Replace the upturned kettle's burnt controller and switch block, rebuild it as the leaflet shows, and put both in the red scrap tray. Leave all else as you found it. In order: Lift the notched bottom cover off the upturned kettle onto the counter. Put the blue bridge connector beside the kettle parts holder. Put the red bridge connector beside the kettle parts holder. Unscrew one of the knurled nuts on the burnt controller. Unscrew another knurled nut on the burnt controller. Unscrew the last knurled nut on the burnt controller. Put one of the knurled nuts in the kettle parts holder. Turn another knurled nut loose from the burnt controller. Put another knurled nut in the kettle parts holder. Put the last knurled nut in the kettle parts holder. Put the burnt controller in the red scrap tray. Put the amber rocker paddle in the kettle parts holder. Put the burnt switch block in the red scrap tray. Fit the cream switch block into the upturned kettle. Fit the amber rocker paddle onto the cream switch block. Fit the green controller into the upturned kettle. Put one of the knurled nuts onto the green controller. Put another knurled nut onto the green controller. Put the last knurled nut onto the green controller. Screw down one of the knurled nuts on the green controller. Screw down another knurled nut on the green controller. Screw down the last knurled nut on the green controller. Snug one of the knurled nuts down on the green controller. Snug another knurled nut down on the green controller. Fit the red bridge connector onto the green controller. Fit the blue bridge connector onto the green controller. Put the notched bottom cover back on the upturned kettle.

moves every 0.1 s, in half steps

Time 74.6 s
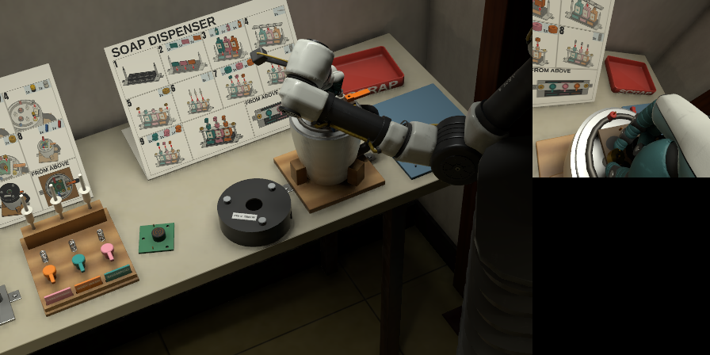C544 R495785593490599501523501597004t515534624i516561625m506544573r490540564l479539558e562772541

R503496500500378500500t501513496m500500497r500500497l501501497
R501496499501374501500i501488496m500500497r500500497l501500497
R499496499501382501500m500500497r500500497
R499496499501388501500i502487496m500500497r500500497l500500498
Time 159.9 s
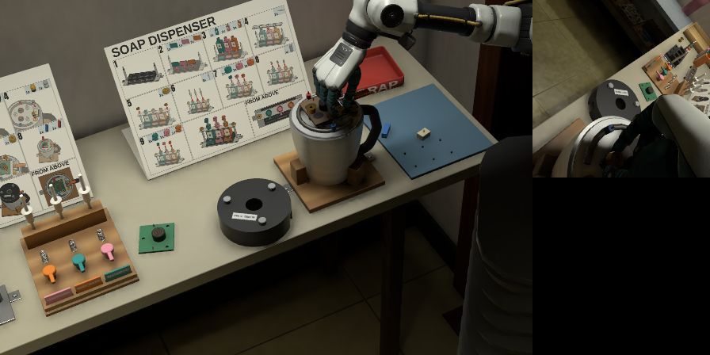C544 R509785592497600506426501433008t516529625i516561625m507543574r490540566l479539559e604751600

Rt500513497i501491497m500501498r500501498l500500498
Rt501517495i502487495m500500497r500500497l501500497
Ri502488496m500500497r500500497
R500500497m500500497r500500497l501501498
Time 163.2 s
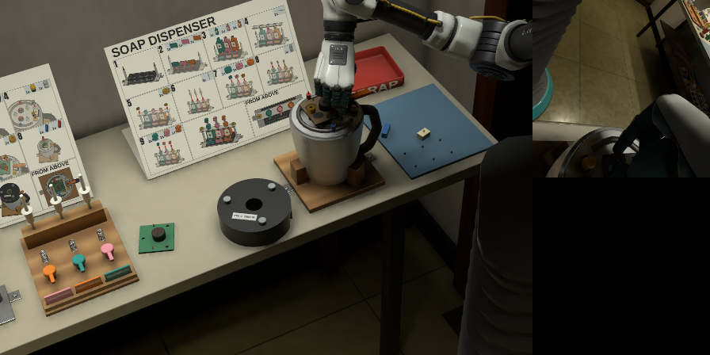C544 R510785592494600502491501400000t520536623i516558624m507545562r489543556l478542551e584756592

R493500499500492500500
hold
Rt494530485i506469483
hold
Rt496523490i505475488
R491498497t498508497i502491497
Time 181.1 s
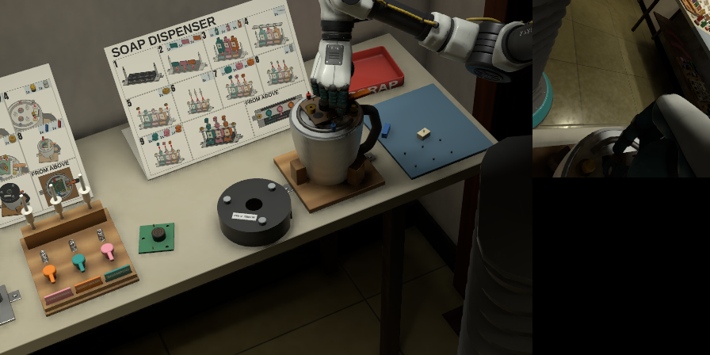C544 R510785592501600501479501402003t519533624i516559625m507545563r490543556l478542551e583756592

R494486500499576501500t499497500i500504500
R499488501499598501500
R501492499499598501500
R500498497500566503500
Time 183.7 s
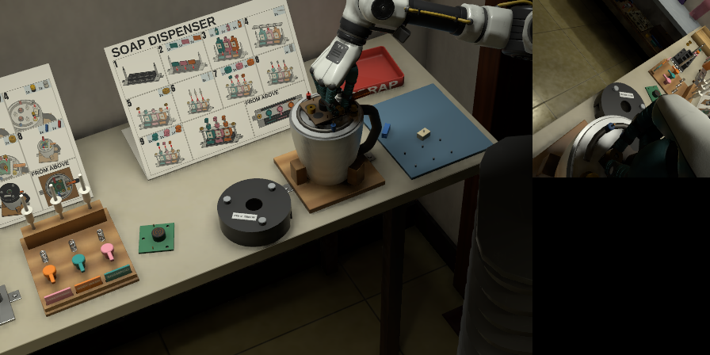C544 R509785593501600501430501429002t517535623i516560624m507545563r490543556l478541551e600752599

R500498494500480500500
R500498494500480500500
R500498494500484500500
hold
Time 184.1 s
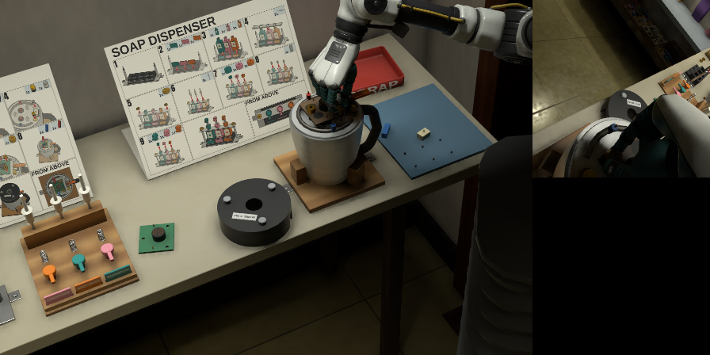C544 R509785593500600501440501420002t519535623i516560624m507545563r490543556l478541551e596753598

Rt501537481l500500499
hold
hold
R501498493500492500500
R501498493500484500500
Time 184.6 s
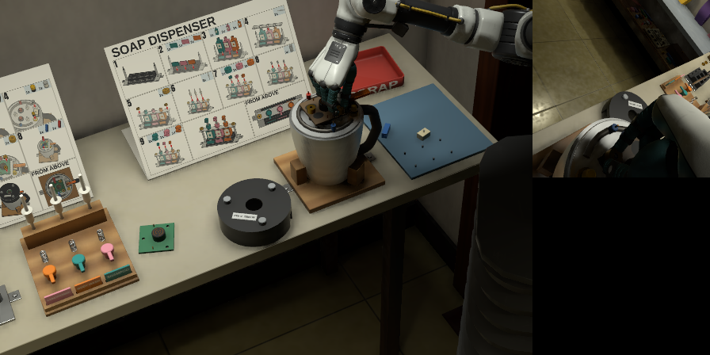C544 R509785593500600501442501418002t519535624i516560624m507545562r490543556l478541551e596753597

R501498493500480500500
R501498493499480499500
R503498494499486499500t499537481i507466481
hold
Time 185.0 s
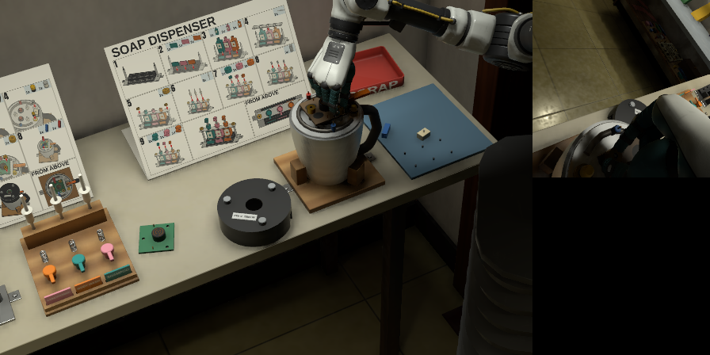C544 R508785593500600501452501412002t520535624i516560624m507545562r490543556l478541551e592754596

hold
R504498493500492500500
R504498493500484500500
R503498491500480500500t497536481i507465480
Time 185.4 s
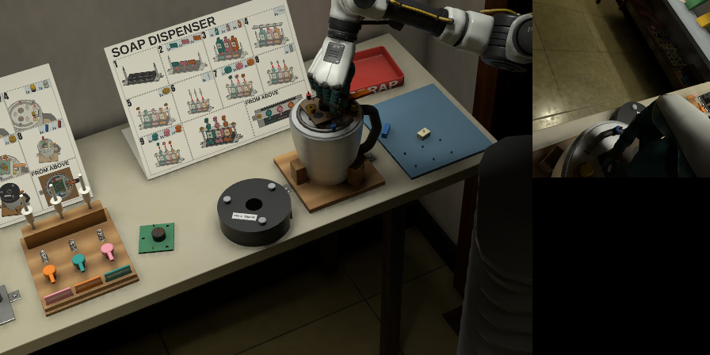C544 R509785593500600501457501410002t520535624i516560624m507545562r490543556l478541551e590755596

R504498493500480500500
R504498493
hold
hold
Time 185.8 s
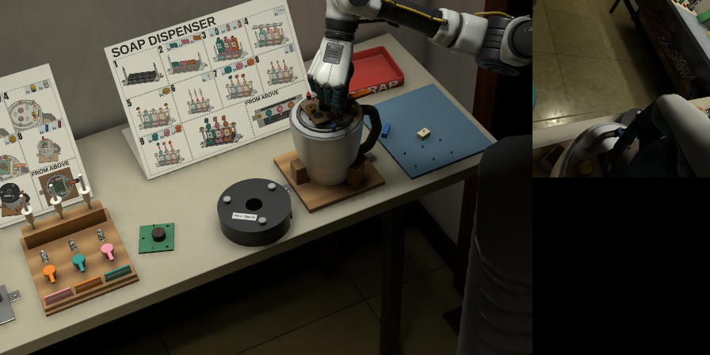C544 R508785593500600501465501407002t521535624i516560624m507545562r490543556l478541551e588755595

R504498493500490497500t495536481
R504498493500482497500
R504498493500478500500
R504498493500480500500
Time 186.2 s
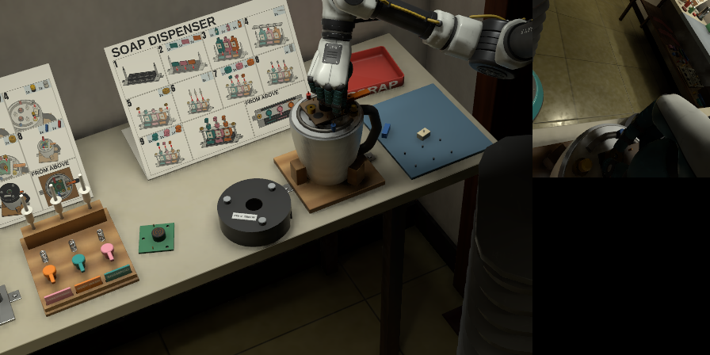C544 R509785593500600501473501404002t520535624i516560624m507545562r490543556l478541551e585756593

R504498493500486500500
R503498494
hold
hold
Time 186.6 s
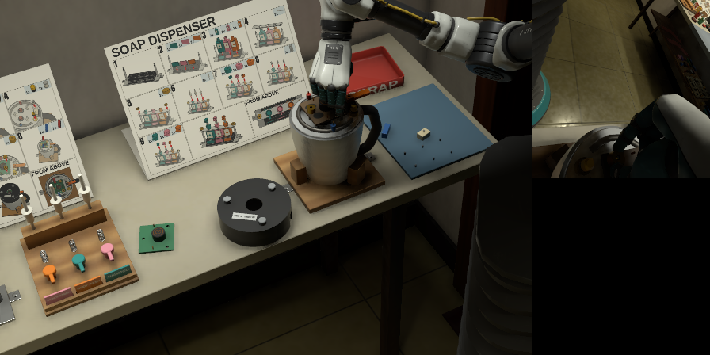C544 R510785592500600501479501402001t508535623i517558624m507545562r490543556l478541551e583756592

Rt509536481
R496496499t508518494i502483493
R494494500t506498502i499503501
R496490501501518504500t507496502i499506501
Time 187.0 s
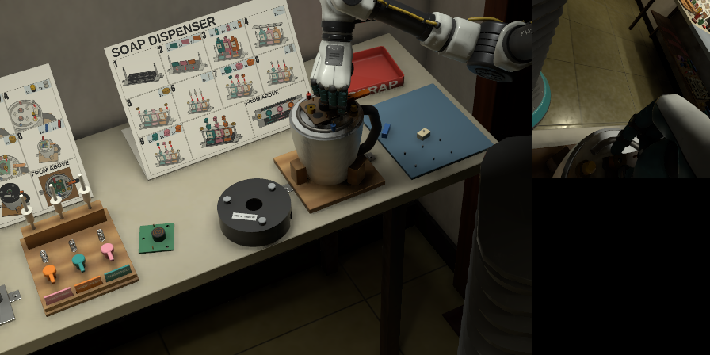C544 R510785592500600501479501402000t502536622i519556624m507545562r490543556l478541551e583756592

R497486500501550507500t506495501i499507501
R503486500504574510500t503497500
R506490497506582511500i500502500
R506494494507582510500t504496501i499501500m500499505r500499502l500499501
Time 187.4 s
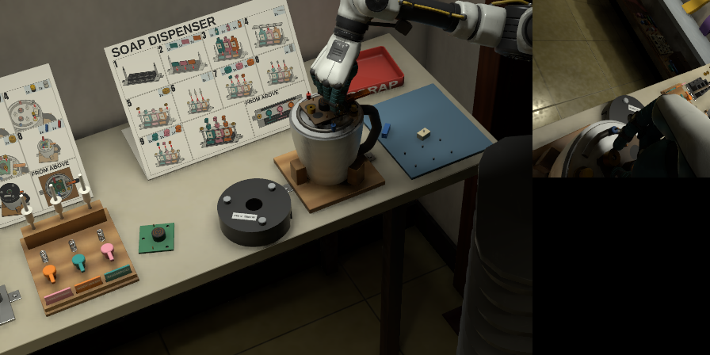C544 R509784593496600505440502420008t508531623i518563625m507545562r490543556l478541551e600751600

R501496493507582510500t504496501i498501500m500499507r500498506l501498505
R497496492510582510500t504497501
R496498493511582508500m500500502
R496498493513580504500t502500500m500500502r500500502l500500502
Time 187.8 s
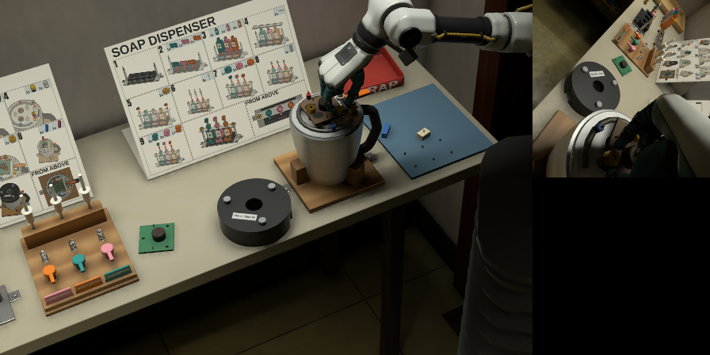C544 R509783592495599513406500465011t512528624i516564625m507544569r490541561l478539555e611755596

R496498496513576501500t502500500i500501501m500500502r500500502l500500502
R496500496511566500500t503505500i500498501m500500505r500499504l501500504
R499506496507540499500l501500503
R500510497i500495500
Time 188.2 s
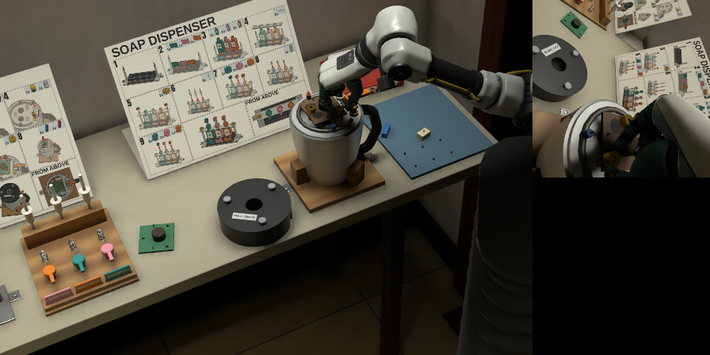C544 R509784592502598520400500508007t515531624i516563626m507543573r490540565l479539559e602774572

R501506499501498499500t501500500i500498499r500500501
R501502499500482500500t500504499i500494498r500500499
R503500500500452500500t500507498i501492497m500500497r500500497l500500497
R504500499501424499500t500508498i501491498
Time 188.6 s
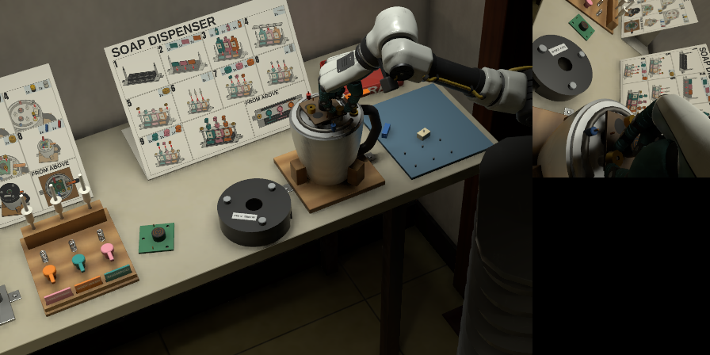C544 R509785592499598521400500495005t516532624i516561625m507544573r490540565l479539559e605770578

R504498499500410500500t500509497i501491497m500500497r500500497l501500497
R504498499500406500500t500510497i502489497m500500497r500500497l501501498
R503500500499406499500t500511497i502487496m500500497l501501498
R503498500499406499500i502486495m500500497r500500497l500500498
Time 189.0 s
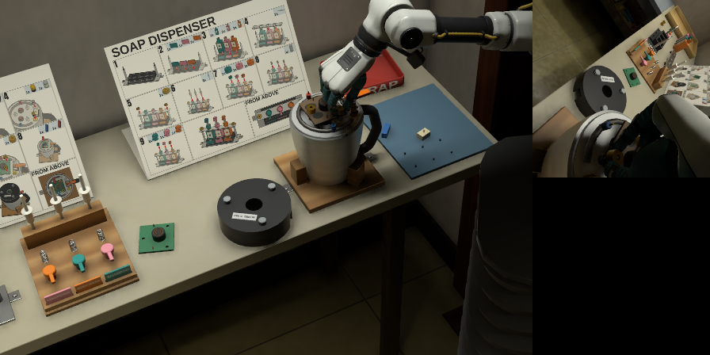C544 R510785592487598517423501436004t516534624i515561625m507544569r490540561l479540555e611750600

R501498501497406500500m500500497l500500498
R501498501497402500500m500500497r500501497l500500498
R500498503497398500500m500500497l500501498
R499498501500392500500
